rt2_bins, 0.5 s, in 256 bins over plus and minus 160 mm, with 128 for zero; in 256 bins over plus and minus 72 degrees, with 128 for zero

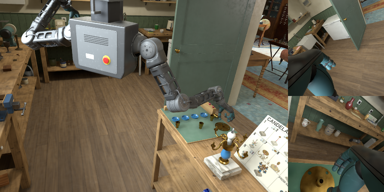R 404 -678 85, 0 0 -100, 21 -98 0, 38, tips 15 20 124, 23 73 125, 6 74 125, -10 40 66. L 325 501 572, 0 0 -100, -100 0 0, 96, tips 15 12 123, 21 -106 124, 4 -106 125, -13 -107 122. Base. Camera -964 -666 861, 81 36 -46, 43 -90 6

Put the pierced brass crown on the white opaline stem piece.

0 137 127 103 128 128 132 153 128 128 128 128 128 128 128 128 128 128 128 128 128 128 128 128 128 128 0 128 128 128 128 128 128 128 128 128 128 128 128 128 128 128
